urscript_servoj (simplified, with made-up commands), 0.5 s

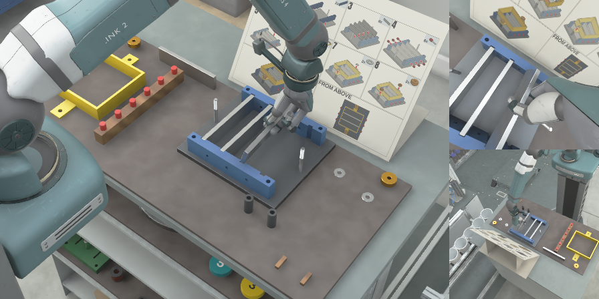R joints 14 60 86 36 -4, 542 -111 86, -63 12 -77, 76 -14 -64, 0, tips 47 55 113, 22 44 114, 6 40 64. Torso joints 835. Base. Camera -243 -622 1079, 52 42 -74, 63 -78 0
servoj([0.2521, 1.0517, 1.5054, 0.6328, -0.0633])
rq_move(255)
set_thumb([0.047, 0.055, 0.113])
set_index([0.022, 0.044, 0.114])
set_middle([0.006, 0.040, 0.064])
set_torso([0.835])
set_base([0.000, 0.000, 0.0000])

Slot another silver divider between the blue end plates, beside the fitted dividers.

servoj([0.2512, 1.0720, 1.4906, 0.6273, -0.0630])
set_thumb([0.040, 0.060, 0.112])
set_index([0.021, 0.041, 0.111])
